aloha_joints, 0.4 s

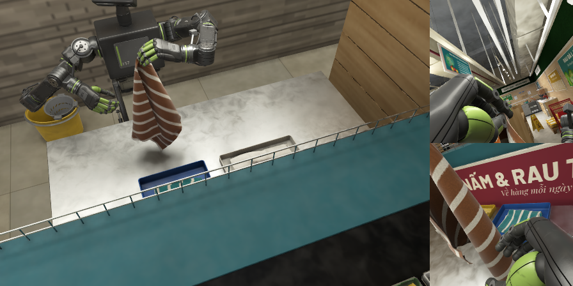R joints 56 57 -22 121 -88 69 -112, 434 -143 1150, -7 82 -57, 100 9 0, 39, tips 14 20 124, 21 74 125, 4 74 125, -13 75 122, -28 76 110. L joints 125 17 -124 45 -134 -78 -69, 515 -4 1376, -28 -84 -46, -9 50 -86, 0, tips 15 -51 120, 24 -55 126, 3 -51 124, -12 -48 122, -28 -50 110. Torso joints 383. Base. Camera 1592 -105 2164, -61 20 -77, 34 94 -2
[2.189, 0.297, -2.166, 0.777, -2.344, -1.364, -1.212, 0.00, 0.015, -0.051, 0.120, 0.024, -0.055, 0.126, 0.003, -0.051, 0.124, -0.012, -0.048, 0.122, -0.028, -0.050, 0.110, 0.970, 1.003, -0.379, 2.109, -1.535, 1.200, -1.953, 0.41, 0.014, 0.020, 0.124, 0.021, 0.074, 0.125, 0.004, 0.074, 0.125, -0.013, 0.075, 0.122, -0.028, 0.076, 0.110, 0.383, 0.000, 0.000, 0.000]

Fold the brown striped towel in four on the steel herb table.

[2.189, 0.297, -2.166, 0.777, -2.344, -1.364, -1.213, 0.00, 0.019, -0.072, 0.108, 0.019, -0.036, 0.117, 0.004, -0.045, 0.121, -0.012, -0.049, 0.122, -0.028, -0.050, 0.110, 0.969, 1.003, -0.379, 2.109, -1.535, 1.200, -1.953, 0.41, 0.015, 0.020, 0.124, 0.021, 0.074, 0.125, 0.004, 0.073, 0.125, -0.013, 0.074, 0.122, -0.028, 0.075, 0.110, 0.383, 0.000, 0.000, 0.000]
